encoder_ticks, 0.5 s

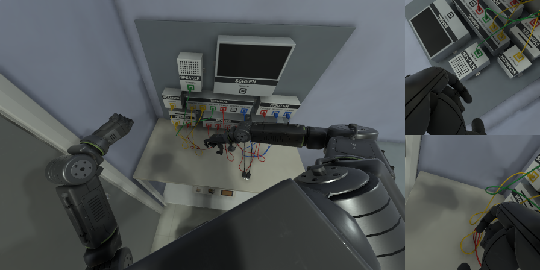R joints 27 70 -59 113 70 -30 10, 421 -226 1021, -10 25 -96, 86 51 4, 30, tips 13 10 91, 13 69 91, 5 37 62, -9 34 55, -18 32 50. L joints 11 2 -6 130 33 -62 -102, 539 96 1265, 98 5 -18, -5 100 0, 14, tips 14 -21 90, 14 -58 91, 5 -37 62, -8 -34 55, -18 -33 50. Torso joints 940. Base. Head -25 52. Camera 121 -33 1603, 56 -26 -79, -42 -91 0
2357,2845,1380,3332,2846,1706,2156,30,13,10,91,13,69,91,5,37,62,-9,34,55,-18,32,50,2170,2068,1979,3527,2426,1338,890,14,14,-21,90,14,-58,91,5,-37,62,-8,-34,55,-18,-33,50,940,0,0,2048,1765,2640

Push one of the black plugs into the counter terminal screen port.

2076,2768,1530,3390,2268,1591,2741,30,13,10,90,13,69,91,5,36,62,-9,34,55,-18,32,50,2171,2068,1980,3526,2426,1338,890,14,14,-21,90,14,-58,91,5,-37,62,-8,-35,54,-18,-33,50,940,0,0,2048,1765,2640
